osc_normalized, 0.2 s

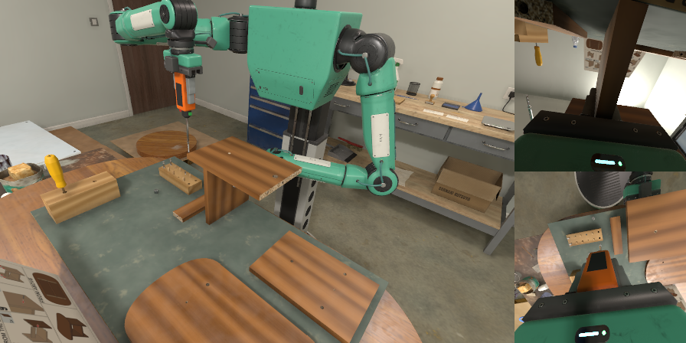R 456 -142 533, -1 -1 -100, 8 100 -1, 42. L 430 26 298, 100 -8 3, 8 100 0, 16. Base. Camera 970 473 772, -71 -47 -53, -59 81 6

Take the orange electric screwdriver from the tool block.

[0.003, 0.179, 0.226, 0.006, 0.014, -0.001, 0.42, 0.000, 0.000, 0.000, 0.000, 0.000, 0.000, 1.00, 0.000, 0.000, 0.000]
